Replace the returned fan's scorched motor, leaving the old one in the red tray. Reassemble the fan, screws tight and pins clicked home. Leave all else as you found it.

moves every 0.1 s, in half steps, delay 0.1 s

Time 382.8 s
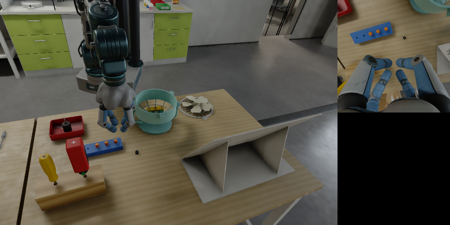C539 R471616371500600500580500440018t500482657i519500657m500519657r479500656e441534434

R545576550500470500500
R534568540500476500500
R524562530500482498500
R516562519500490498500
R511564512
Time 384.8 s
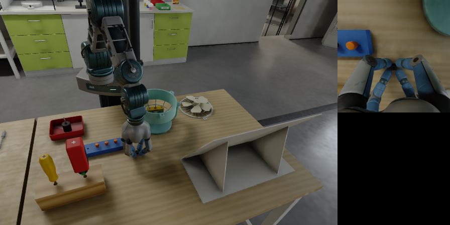C539 R481660383500600500591500459020t500481657i519500657m500519657r481500657e454543425

Rt500505500i495500500m500495500r504500500
hold
R500504500t500505500i495500500m500495500r504500500
Rt500505500i495500500m500495500r504500500
Rt500499500i495500500m500499500r504500500
Rt500501499i499500499m500498499r501500499
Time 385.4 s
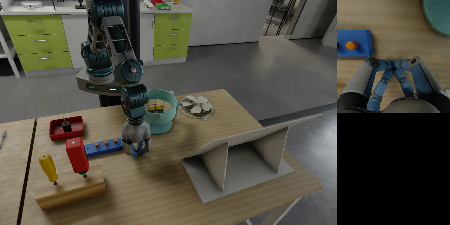C539 R481660383500600500591499459010t500486658i515500658m500515658r485500657e454543425

Rt500504498i495500497m500494497r505500497
Rt500508497i491500495m500489495r510500495
Rt500508497i489500495m500489495r510500495
Rm500489494
hold
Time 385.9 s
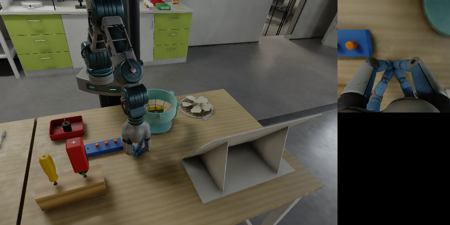C539 R481660383501600500591499459008t500487657i513500657m500514657r486500657e454543425

hold
R498478500
R498450500
R500420500
R500402502
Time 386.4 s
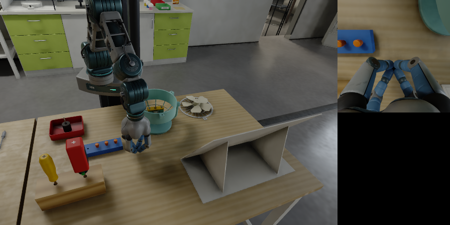C539 R481653383500600500591499459008t500487657i513500657m500514657r486500657e452541427

R504396509
R508398521
R515412544
R523428567502500502500
R529450586
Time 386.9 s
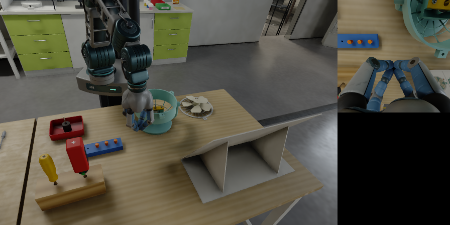C539 R483628390501600499591499459008t500487657i513500657m500514657r486500657e445533441

R533468595
R534484599
R534492601
R534496599
R533496593
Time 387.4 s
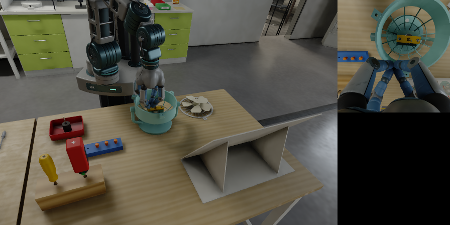C539 R492622415500600499591500459008t500487657i513500657m500514657r486500657e441529458

R527498576
R519498553
R507500527
R502500508
R500500500
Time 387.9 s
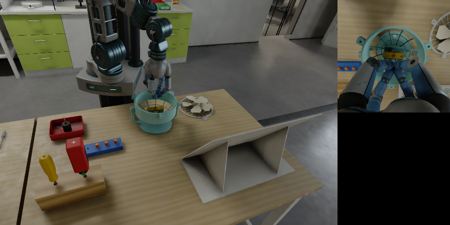C539 R497621430500600500591500459008t500487657i513500657m500514657r486500657e440529465

hold
R500502500t500507496i490500494m500490495
R498516500
R498532500
R498534500
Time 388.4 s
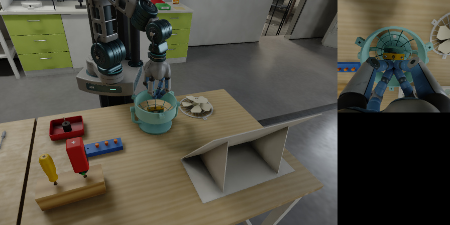C539 R497624430500600500591500459008t500487657i513500657m500514657r486500657e440529464

R498526500
R498514502
hold
hold
hold
R500500498
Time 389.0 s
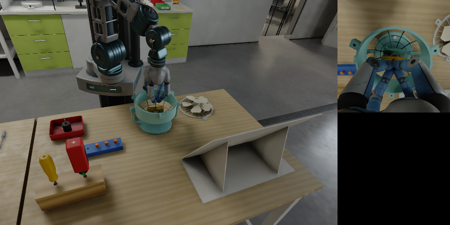C539 R497628430500600500591500459008t500487657i513500657m500514657r486500657e442529463

R500504498
R500508500
R500510500
R500510500
R500512500
R500512500
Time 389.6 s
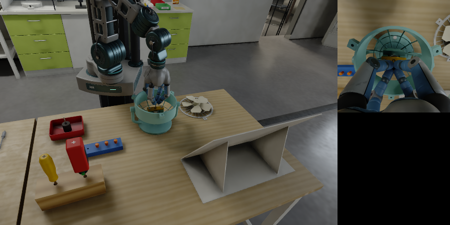C539 R497630430500600500591500459008t500487657i513500657m500514657r486500657e443529463

R500510500
R500510500
R500510500
R502510500
R500510500
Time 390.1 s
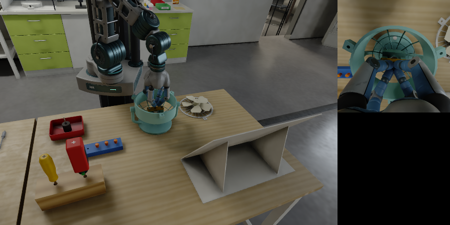C539 R497633430500600500591500459008t500487657i513500657m500514657r486500657e445529462

R500510500
R500510500
R500510500
R500510500
R502510500
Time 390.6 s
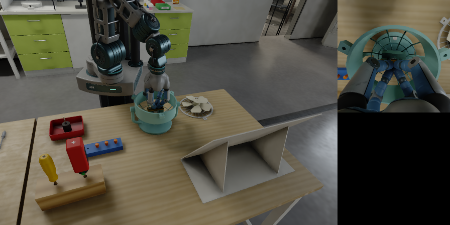C539 R497636430500600500591500459008t500487657i513500657m500514657r486500657e446529461

hold
hold
hold
Rt500505498i493500497m500493497r507500497
Rt500502499i498500499m500498499r503500499
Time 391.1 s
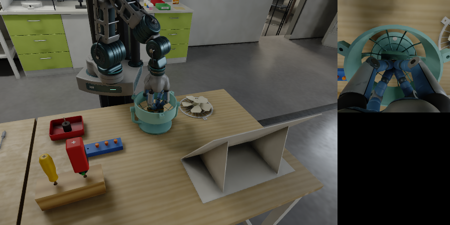C539 R497637430500600500591500459008t500487657i513500657m500514657r486500657e447529460

Rt500499500i501500500m500501500r499500500
Rt500497500i503500500m500503500r497500500
Rt500495500i505500500m500505500r495500500
hold
Rr498500500
hold
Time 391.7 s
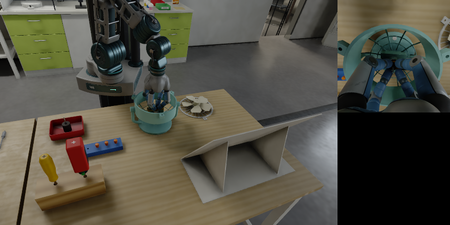C539 R497637430500600500591500459017t500482657i518500657m500518657r482500657e447529460

Rt500499500
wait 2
R498474498
R502446502
R517430513r499500500
R538434527t500494500i506500500m500506500r494500500
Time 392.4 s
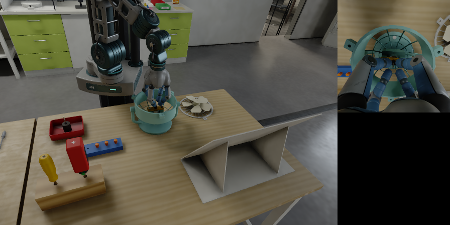C539 R497630430500600500591500459020t500480657i519500657m500519657r481500657e444529462

R564458545t500487500i513500500m500513500r487500500
R583484557r488500500
R592500563i508500500
R592502565
R590506564
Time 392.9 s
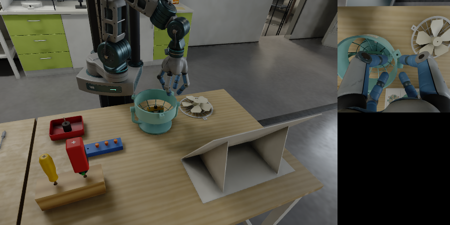C539 R516623444499600500591501459045t500468657i532500657m500532657r468500657e452529466

R590516562
R585532561
R581546557
R576558552
R569562548
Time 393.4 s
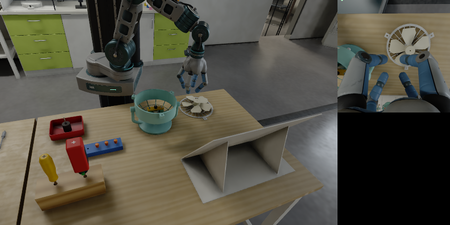C539 R539630460499600500591501459046t500467657i532500657m500532657r468500657e474533470

R554550536
R538534525
R519518513
hold
hold
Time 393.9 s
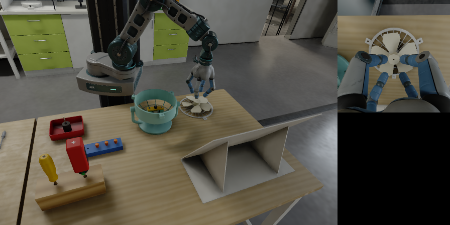C539 R550641467499600500591501459046t500467657i532500657m500532657r468500657e488538473

hold
hold
R500520500500504500500
R500540500500510500500
R500548500
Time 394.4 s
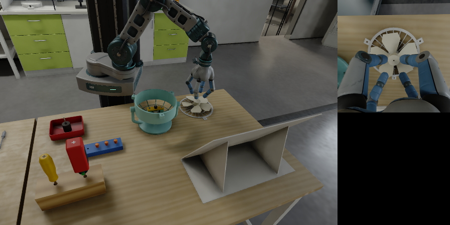C539 R550643467500600500590500457046t500467657i532500657m500532657r468500657e489539473

R498544500500504498500
R498534500
R500524500500502500500
hold
R500504500
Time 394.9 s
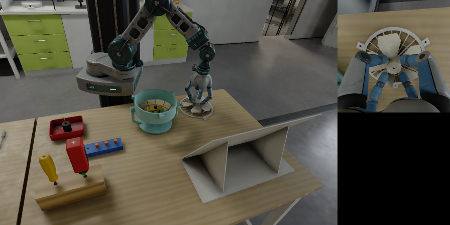C539 R550653467500600500589500454046t500467657i532500657m500532657r468500657e494542473

hold
Rt500505500i495500500m500495500r505500500
hold
Rt500505500m500495500r505500500
Rt500505500i495500500m500495500r505500500
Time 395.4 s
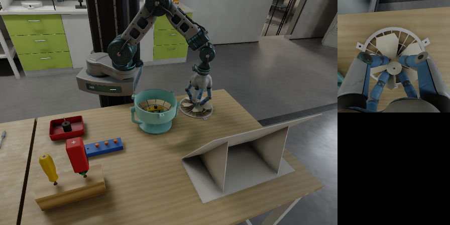C539 R550653467500600500589500454038t500472657i529500657m500528657r472500657e494542473

Rt500505500i495500500m500495500r505500500
Rt500502500i498500500m500499500r505500500
Rt500502499i496500498m500496498r503500499
Rt500507497i489500495m500488495r510500495
Rt500511495i482500492m500482492r516500492
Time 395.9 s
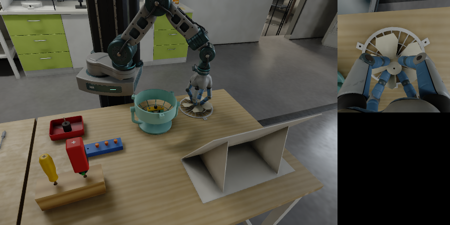C539 R550653467500600500589500454033t500475658i527500658m500526658r475500658e494542473

Rt500512494i481500491m500481491r518500491
Rr517500492
Rt500511495
Ri482500492
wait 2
R500474498
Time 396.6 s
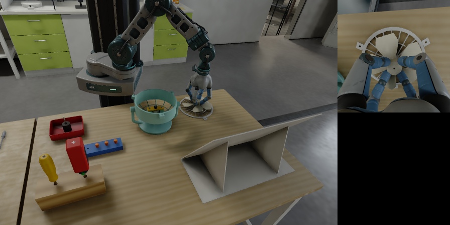C539 R550653467500600500589500454030t500476657i526500657m500525657r476500657e494542473

R495448497
R484426489
R472414481
R465408476500500500500
R460408473
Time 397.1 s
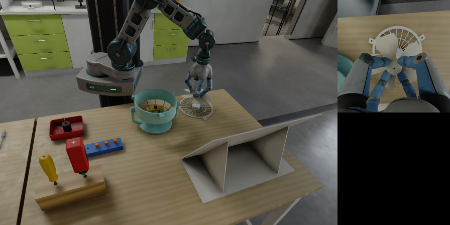C539 R546636464501600500589499454030t500476657i526500657m500525657r476500657e485537472

R453418468
R445434460
R431462450
R420486444
R415498441
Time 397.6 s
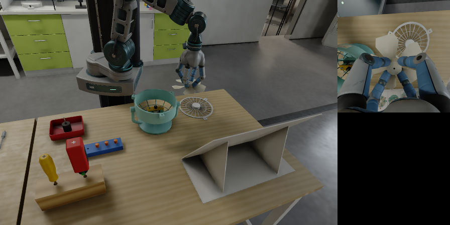C539 R531620454501600500589499454030t500476657i526500657m500525657r476500657e466531470

R415500441e437494492
R415500441
R417500441
R417500441
R422500446
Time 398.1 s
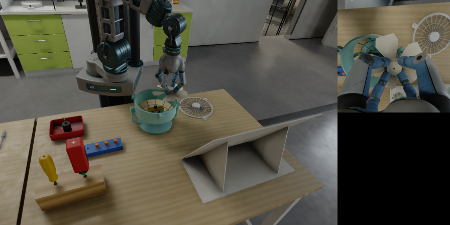C539 R509620438501600500589499454030t500476657i526500657m500525657r476500657e448529467

R439500457
R457500470
R478500484
R493500495
Rt500510496m501481491
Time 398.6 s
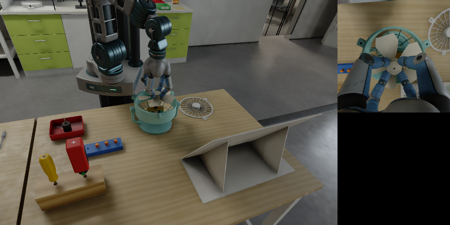C539 R497620430501600500589500454030t500476657i526500657m500525657r476500657e439529466

hold
hold
R500508500507500503500
R500518498513500506500m501481491
R499526496m501481491
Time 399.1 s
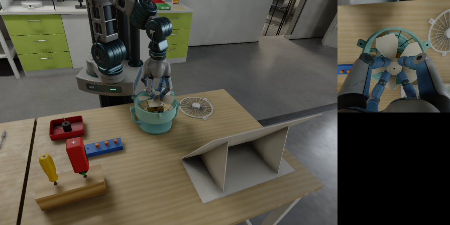C539 R497621430499600503589502454030t500476657i526500657m500525657r476500657e440529465

R500524498504500501500m501481491
R498514502m501481491
Rm501481491
Rm502481491
Rm502481491
R500500500m502481491
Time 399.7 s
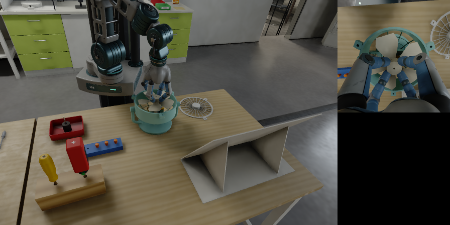C539 R497625430498600507589505454030t500476657i526500657m500525657r476500657e444529462

R500504500m502481491
R500508500m502481491
R500510500m502481491
R500508498m502481491
R500508498m502481491
